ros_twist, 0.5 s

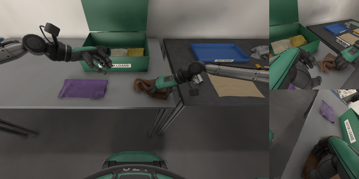R 437 -131 19, -1 2 -100, 16 99 2, 44, tips 15 18 124, 21 76 125, 4 77 125, -13 76 122, -27 79 109. L 468 120 182, -26 -66 -71, -93 37 0, 30, tips 15 -25 124, 21 -69 125, 4 -69 125, -13 -70 121, -28 -72 109. Base. Head 0 46. Camera 137 0 477, 60 0 -80, 0 -100 0

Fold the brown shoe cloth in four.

right_twist: {linear: {x: 0.000, y: -0.008, z: -0.009}, angular: {x: 0.00, y: 0.00, z: 0.00}}
right_gripper: {position: 0.035}
right_thumb: {thumb_x: 0.001, thumb_y: 0.015, thumb_z: -0.001}
right_index: {index_x: 0.000, index_y: -0.009, index_z: -0.001}
right_middle: {middle_x: 0.000, middle_y: -0.003, middle_z: 0.000}
right_ring: {ring_x: 0.000, ring_y: -0.012, ring_z: 0.000}
right_little: {little_x: 0.000, little_y: -0.012, little_z: 0.000}
left_twist: {linear: {x: 0.000, y: -0.001, z: 0.000}, angular: {x: 0.00, y: 0.00, z: 0.00}}
left_gripper: {position: 0.030}
left_thumb: {thumb_x: 0.000, thumb_y: 0.000, thumb_z: 0.000}
left_index: {index_x: 0.000, index_y: 0.000, index_z: 0.000}
left_middle: {middle_x: 0.000, middle_y: 0.000, middle_z: 0.000}
left_ring: {ring_x: 0.000, ring_y: 0.000, ring_z: 0.000}
left_little: {little_x: 0.000, little_y: 0.000, little_z: 0.000}
cmd_vel: {linear: {x: 0.000, y: 0.000}, angular: {z: 0.000}}
head: {pan: 0.00, tilt: 0.00}
